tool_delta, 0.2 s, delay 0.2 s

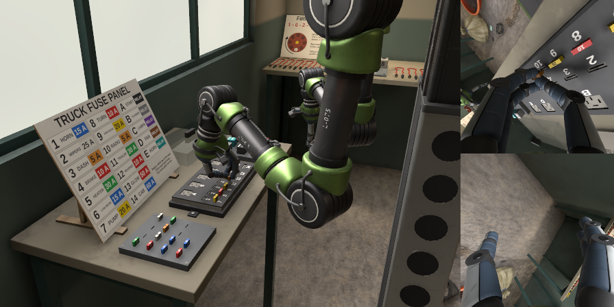R 282 570 1520, -12 78 61, -31 -61 73, 126, tips 0 -75 146, 12 74 147, -12 74 147. L -8 514 1007, 37 87 33, -84 47 -27, 0, tips 0 5 143, 12 -7 146, -12 0 143. Base. Camera 572, 0 41 91, 100 0 0

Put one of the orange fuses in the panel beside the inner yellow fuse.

R500500500i500500500m500500500 L501501502500500499500t500483491i500521489m500510495 B500500500
